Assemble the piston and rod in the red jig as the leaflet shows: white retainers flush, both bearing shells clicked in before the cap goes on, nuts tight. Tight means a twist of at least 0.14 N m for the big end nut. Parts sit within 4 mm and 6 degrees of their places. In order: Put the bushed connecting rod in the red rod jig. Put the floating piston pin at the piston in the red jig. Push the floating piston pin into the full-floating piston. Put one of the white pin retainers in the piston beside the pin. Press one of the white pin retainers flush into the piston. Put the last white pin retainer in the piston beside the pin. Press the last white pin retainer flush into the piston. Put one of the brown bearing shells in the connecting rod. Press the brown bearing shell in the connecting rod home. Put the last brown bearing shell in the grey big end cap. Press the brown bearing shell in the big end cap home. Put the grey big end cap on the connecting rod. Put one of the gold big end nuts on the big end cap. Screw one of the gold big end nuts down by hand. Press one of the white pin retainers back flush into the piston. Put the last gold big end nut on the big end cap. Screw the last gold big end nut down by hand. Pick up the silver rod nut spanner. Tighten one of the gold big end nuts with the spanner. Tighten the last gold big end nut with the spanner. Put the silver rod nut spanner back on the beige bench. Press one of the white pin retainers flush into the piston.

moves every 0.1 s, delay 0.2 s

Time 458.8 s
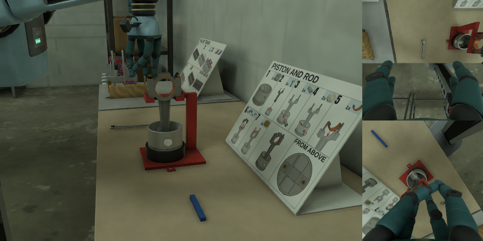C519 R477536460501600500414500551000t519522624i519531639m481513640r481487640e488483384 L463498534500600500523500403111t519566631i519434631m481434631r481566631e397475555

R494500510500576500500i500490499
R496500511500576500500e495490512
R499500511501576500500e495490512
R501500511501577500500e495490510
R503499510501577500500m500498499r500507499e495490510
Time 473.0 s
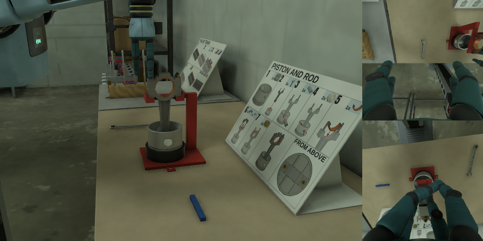C519 R475537464500600499496501600000t519523623i519532639m481514640r481486640e488482389 L463498534500600500523500403111t519566631i519434631m481434631r481566631e397475555

R505499509500576500500m500494498r500505499
R508499507500573499500i500490499m500492498
R507500504501554499500r500505499
R505499501501532499500t500505495r500505499
R501496499i500489500m500493499
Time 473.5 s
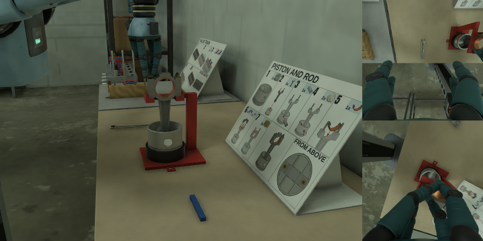C519 R477537469500600499586501551000t519523623i519533639m481512639r481487640e486478393 L463498534500600500523500403111t519566631i519434631m481434631r481566631e397475555

R499492498500501500500
R496492496500479500500
R493494495500456500500r500506498e501501497
R491497492500437500500m500495499r500505498e503506495
R492498490500428500500m500501500r500501500e503506495
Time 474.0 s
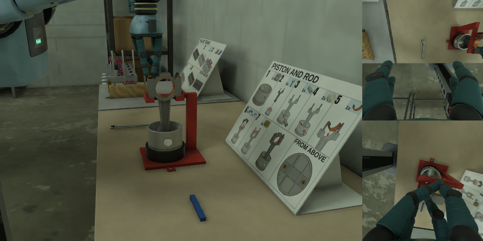C519 R477535469500600500587500550000t519523623i519533639m481508639r481490640e486478393 L463498534500600500523500403111t519566631i519434631m481434631r481566631e397475555

R494499488500425500500m500503501e504508492
R495500487500424501500r500498501e504509492
R498500487500424500500i500489499m500503501
R500500487500424500500m500501500
R503500487500424500500t500506496r500498500
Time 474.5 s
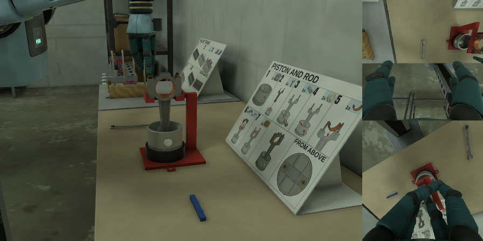C519 R475535465500600500510500599000t519523623i519533639m481510640r481491640e487480390 L463498534500600500523500403111t519566631i519434631m481434631r481566631e397475555

R505500488499423500500r500499500e503508492
R507500489499423500500i500490499
R508499492500427500500
R506499494500446500500t500505495
hold
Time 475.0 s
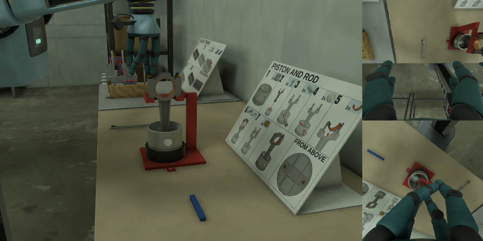C519 R477535461500600500415500553000t519523624i519533639m481510640r481489640e489485385 L463498534500600500523500403111t519566631i519434631m481434631r481566631e397475555

Ri500489500r500501500
hold
hold
Ri500489499
R499500499r500499500
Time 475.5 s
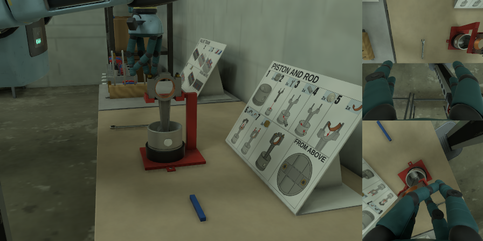C519 R478535460500600500404500528000t519523623i519533639m481510640r481490640e489486384 L463498534500600500523500403111t519566631i519434631m481434631r481566631e397475555

R499504499
R499508499500503500500r500499500
R496508500500522500500
R493505502500544500500r500501500e499496504
R491504504500562500500e498494507
R491502507500572500500e497491510
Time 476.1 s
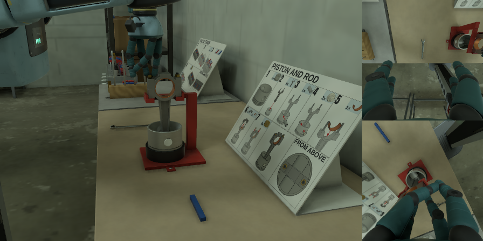C519 R478536460500600500410500544000t519523623i519532639m481512640r481486640e489486385 L463498534500600500523500403111t519566631i519434631m481434631r481566631e397475555

R492501509500575500500r500505499e497493510
R494500510500576500500t500506496m500497499e496491513
R496500510500576500500m500496499r500506499
R499499511500577500500i500489499r500506498
R501500510501577500500i500489499
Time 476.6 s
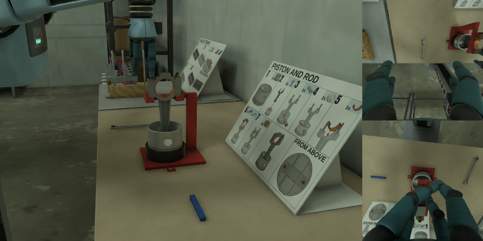C519 R475537463500600499476501597000t519523623i519532639m481512640r481486640e488483388 L463498534500600500523500403111t519566631i519434631m481434631r481566631e397475555

R504500510501577500500i500489499r500507498e496492509
R506500508501576499500t500505495
R507499507500573500500i500489500m500495499r500504499
R506500504500554500500
R504499501500532500500m500495499r500505499
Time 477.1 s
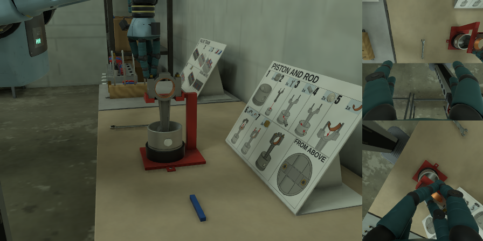C519 R477537468500600499576501564000t519523623i519533639m481512640r481486640e486480392 L463498534500600500523500403111t519566631i519434631m481434631r481566631e397475555

R501496499m500494499r500506499
R499492498501501499500r500507499
R496492496501479500500
R493494494501456500500i500489499m500493499r500509498e501501498
R492498492500438500500m500496499r500508498
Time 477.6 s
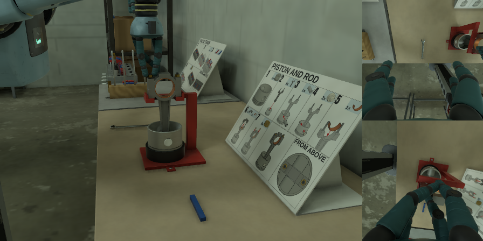C519 R478535469500600500589500545000t519523623i519533639m481510640r481489640e486479392 L463498534500600500523500403111t519566631i519434631m481434631r481566631e397475555

R492499490500428500500m500501500r500500501
R494499489500425500500m500499500r500497501
R496500487500424500500m500499500e504509491
R498500487500424500500m500502500r500498500e504509491
R500500486500424500500t500505496r500499500e503506491
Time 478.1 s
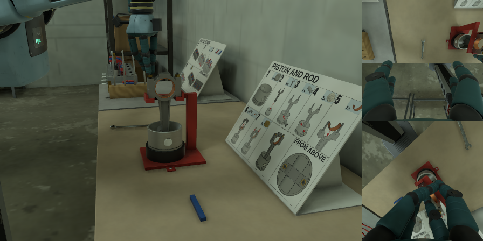C519 R475535466500600500530500595000t519523623i519532639m481508639r481491640e487481390 L463498534500600500523500403111t519566631i519434631m481434631r481566631e397475555

R502499487499423500500i500489499r500498500
R505500488499423500500m500502500r500500499
R507499490500423500500t500506496r500500499
R508500492500427500500r500501500e502507494
R506500494500446500500e502506495
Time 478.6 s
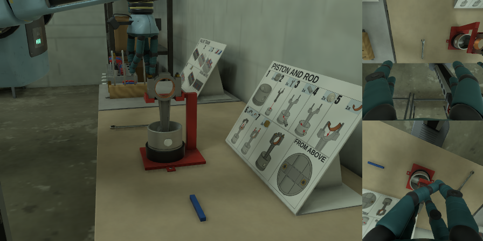C519 R476535461500600500427500569000t519523623i519532639m481510640r481490639e489485386 L463498534500600500523500403111t519566631i519434631m481434631r481566631e397475555

R503500496e501503497
R501504498t500505495e501504499
R499508499500499499500i500489500r500499500e500502501
R496508500500521499500
R493505502500544500500m500497499r500498500
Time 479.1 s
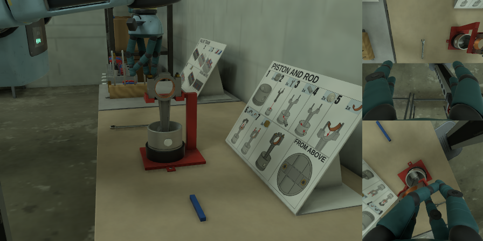C519 R478535460500600500404500528000t519523623i519533639m481510640r481490640e489486384 L463498534500600500523500403111t519566631i519434631m481434631r481566631e397475555

R491504505500563500500m500497499r500499500
R491502507500572500500m500497499r500499500e498495509
R493501509500576500500m500499499e497492511
R495500509500576500500i500489499m500498499e496490512
R497500510500576500500r500501500e496491512
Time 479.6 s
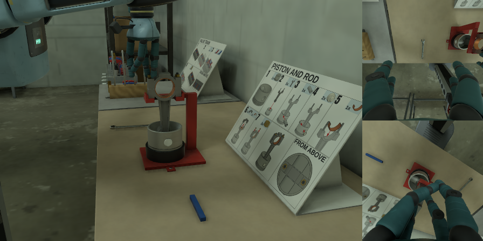C519 R476537462500600500440500580000t519523623i519533639m481512640r481485641e489486386 L463498534500600500523500403111t519566631i519434631m481434631r481566631e397475555

R499500510500577500500r500502499e496492511
R501499510501577500500r500503499e496492511
R503499510501577500500m500496499r500504499
R506499508501576500500r500507498
R507499507501573500500t500506496i500489499m500495499r500508498
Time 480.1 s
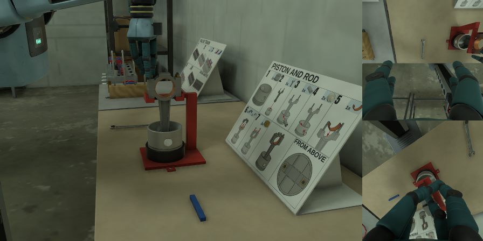C519 R476537467500600499545501589000t519523623i519532639m481513639r481486640e487482391 L463498534500600500523500403111t519566631i519434631m481434631r481566631e397475555

R506500504501554500500r500509498
R504500501
R501496499500514499500m500495499
R500492498500501500500t500505495i500489499m500494499r500509498
R496492497500479500500e499496500
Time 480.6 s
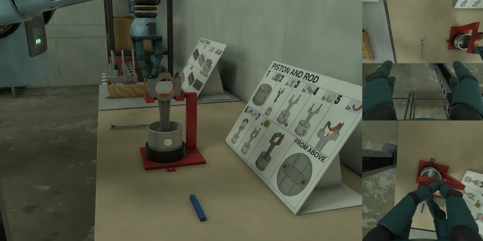C519 R478537469499600500590501543000t519523624i519533639m481512639r481487640e486481393 L463498534500600500523500403111t519566631i519434631m481434631r481566631e397475555

R493494495500456500500i500489500r500507499e501501497
R491497492500437500500m500496500r500506499e502503496
R492499490500428500500m500499500e503507494
R494500488500425500500i500489499r500503499e504509492
R496500487500424500500m500501500r500499500e504509491
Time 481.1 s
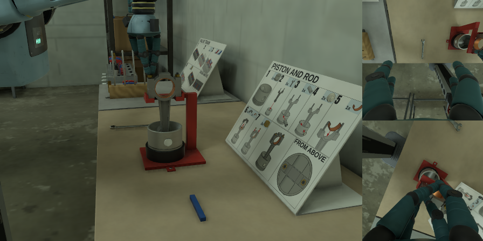C519 R476535467500600500557500582000t519523623i519533639m481508639r481493639e487481391 L463498534500600500523500403111t519566631i519434631m481434631r481566631e397475555

R498500487500424500500m500497499r500497501e504509491
R501500487500424500500r500497501e504509489
R503500487500424500500m500503500r500497501e503508491
R505499488500423500500m500502500r500498500
R507500490500423500500t500505496m500504501
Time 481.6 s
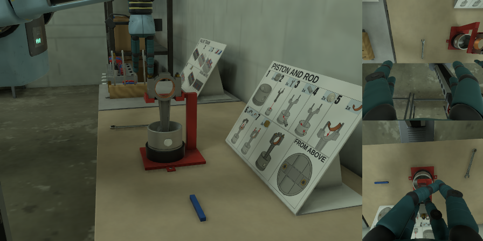C519 R475535463500600500470500595000t519523623i519532639m481507639r481491640e488483388 L463498534500600500523500403111t519566631i519434631m481434631r481566631e397475555

R508500491499427500500
R506500494499446500500i500489499
hold
R500500498500486499500
Rm500499500
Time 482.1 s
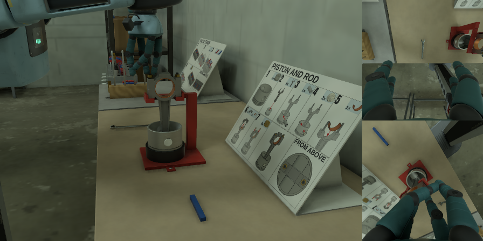C519 R478535460500600500405500532000t519523623i519532639m481511640r481489640e489487385 L463498534500600500523500403111t519566631i519434631m481434631r481566631e397475555

hold
hold
R500503498t500505495i500490500m500501500
R499507499500504500500
R496508500500523500500e500500501
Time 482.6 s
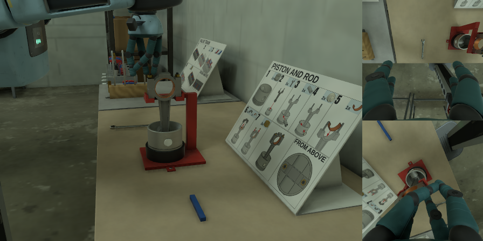C519 R478535460500600500404501527000t519523623i519532639m481510640r481489640e489487385 L463498534500600500523500403111t519566631i519434631m481434631r481566631e397475555

R493505502500545500500m500501500r500501500e499496504
R491504505500563500500e498494508
R491501507500572500500r500502500e498494508
R493500509500575500500r500504499e497493511
R494500510500576500500r500505499e497494511
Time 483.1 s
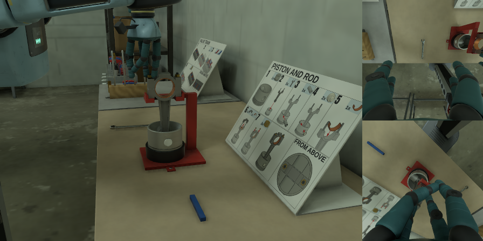C519 R476537461501600500432501574000t519523623i519532639m481513640r481486640e489486386 L463498534500600500523500403111t519566631i519434631m481434631r481566631e397475555

R496500510501576500500e497494510
R499500511501576500500t500506496r500507499e497494509
R501500511501576500500i500490499m500498499e496492511
R504499510501576500500r500508498
R506499509501577500500
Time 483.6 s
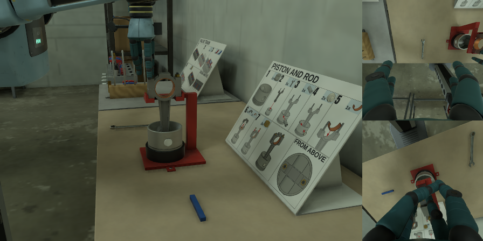C519 R475537465500600499516501599000t519523623i519532639m481514640r481486640e488484390 L463498534500600500523500403111t519566631i519434631m481434631r481566631e397475555

R508500507501573500500i500489499m500494498r500508498
R507500504500554500500m500496498
R505500501500532500500m500498499r500508498
R502496499i500489499m500499500r500509498
R500492498501501500500m500494499
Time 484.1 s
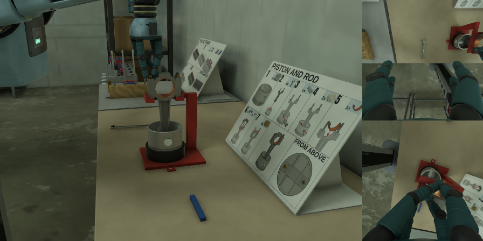C519 R477537469499600500588501547000t519523623i519532639m481512639r481487640e487482393 L463498534500600500523500403111t519566631i519434631m481434631r481566631e397475555

R496492496501479500500r500510498e500497499
R493494495500455500500m500493499e500498498
R492497492500437500500t500505495i500489500m500498500
R492499490500428500500m500502501
R494500488500425500500r500504499
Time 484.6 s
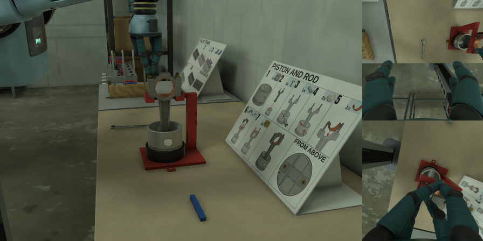C519 R477535468499600500578501563000t519523623i519532639m481508639r481493639e487481392 L463498534500600500523500403111t519566631i519434631m481434631r481566631e397475555

R495500487500424500500i500489500r500504499e504509490
R498500487500424500500e503506492
R500500487500424500500i500490499
R503500488500424500500
R505500489500423500500r500501500
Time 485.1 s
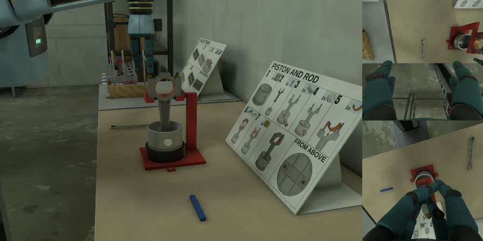C519 R475535463500600500480500598000t519523623i519532639m481511640r481496638e488484388 L463498534500600500523500403111t519566631i519434631m481434631r481566631e397475555

R507500490500423500500t500506496i500490499r500499500
R508500491500427500500r500498500e502506493
R506500494500446500500r500497500
R504501496i500489499r500496500
R501504498500486499500r500495501
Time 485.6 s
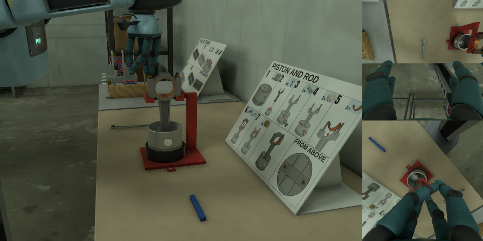C519 R478535460500600500408500539000t519523623i519533639m481511640r481496638e489487385 L463498534500600500523500403111t519566631i519434631m481434631r481566631e397475555

R499508499500499499500t500505495r500495501
R496507500500521500500i500489500
R492506502500544500500r500497500
R491504504499563500500r500499500e498496509
R491503507499572500500r500499500e497493511
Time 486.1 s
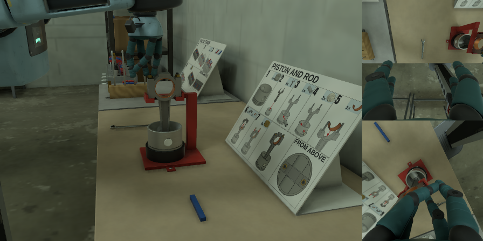C519 R478536460500600500407500537000t519523623i519533639m481511640r481489639e489488384 L463498534500600500523500403111t519566631i519434631m481434631r481566631e397475555

R493501509500576500500m500497500r500499500
R494500510500576500500m500496499r500501500
R497499510501576500500m500495499r500501500
R499499510501577500500r500502500e497494511
R502499510501577500500m500494499e497493509
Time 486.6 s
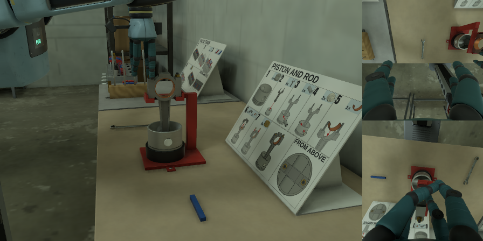C519 R475537464500600499476501597000t519523623i519533639m481513640r481485640e488486388 L463498534500600500523500403111t519566631i519434631m481434631r481566631e397475555

R504500509501577500500i500489499m500494499r500502500e496490510
R506500508500577500500t500506496m500494499r500503500
R507500506500573500500
R506500504500554500500m500496499r500506499
R504499501m500495499r500507499
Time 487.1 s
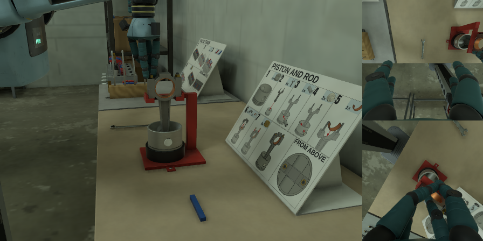C519 R476537468500600499570501571000t519523623i519532639m481511640r481485640e487483392 L463498534500600500523500403111t519566631i519434631m481434631r481566631e397475555

R501495499501514499500i500489499r500508499
R499492497501501499500m500497499r500506499
R496492496501479500500m500498499r500508498
R494494494500456500500r500509498
R492498492500438500500r500507498e502504496
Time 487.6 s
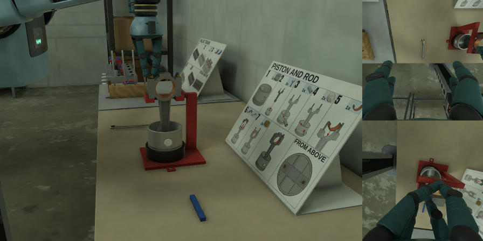C519 R478536469500600500591500542000t519523624i519533639m481510640r481489640e487482393 L463498534500600500523500403111t519566631i519434631m481434631r481566631e397475555

R493499490500428500500t500505495m500501500r500503499
R494500488500425500500m500502501r500503499
R496500487500424500500r500501500
R498500487500424500500r500499500e503506491
R501500487500424500500
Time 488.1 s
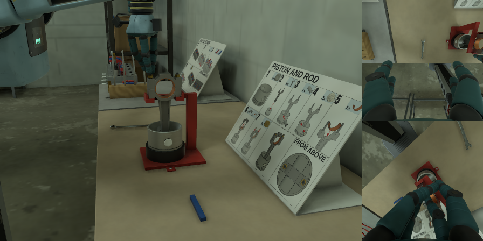C519 R475535465500600500520500598000t519523623i519532639m481511640r481495638e488484390 L463498534500600500523500403111t519566631i519434631m481434631r481566631e397475555

R503500487499423500500r500499500
R505500488499423500500m500501500r500496501
R507500490500423500500t500505496m500499500
R508500492500427500500r500495501e502506493
R506500494500446500500r500494501
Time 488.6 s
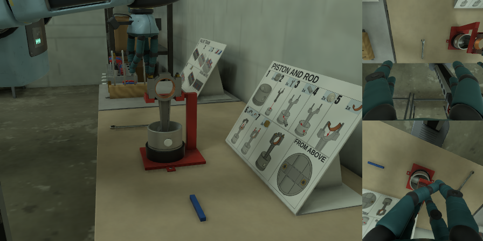C519 R476535461500600500427500569000t519523623i519532639m481511640r481493639e489487386 L463498534500600500523500403111t519566631i519434631m481434631r481566631e397475555

R503500496
Ri500489499r500497501
Rr500501500
hold
hold
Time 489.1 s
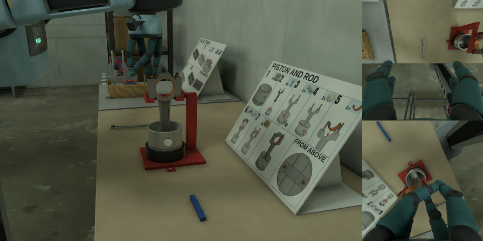C519 R478535460500600500404500528000t519523623i519532639m481510640r481488640e489488385 L463498534500600500523500403111t519566631i519434631m481434631r481566631e397475555

R500504499
R499507499500503500500
R496508501500522500500t500505495i500490500
R492505502500544500500m500497499
R490504504500562500500
R490503506500572500500m500498499e498495508
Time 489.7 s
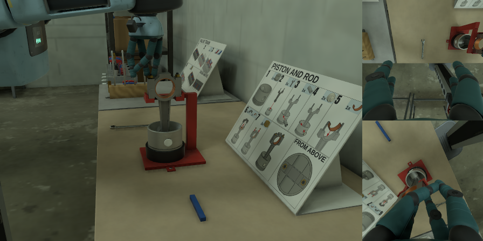C519 R478536460500600500405500533000t519523623i519532639m481510640r481489640e489488385 L463498534500600500523500403111t519566631i519434631m481434631r481566631e397475555

R491502508500576500500m500502500r500505499e497493511
R493501509500577500500m500502500e497493511
R495500510500577501500t500506496m500501500r500507499e497494511
R497500511500577501500i500490499m500499500r500508498e497495511
R500500511500577500500m500499500r500509498e496492511
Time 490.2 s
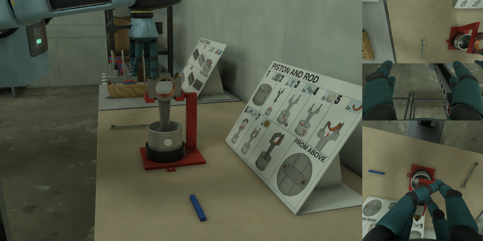C519 R476537463501600500476500597000t519523623i519532639m481512640r481485640e488486389 L463498534500600500523500403111t519566631i519434631m481434631r481566631e397475555

R502500511500577500500
R505499510501577500500i500489499r500509498
R508500507501573499500
R508500504501555500500m500496499r500509498
R505500501t500505496i500489499r500509498
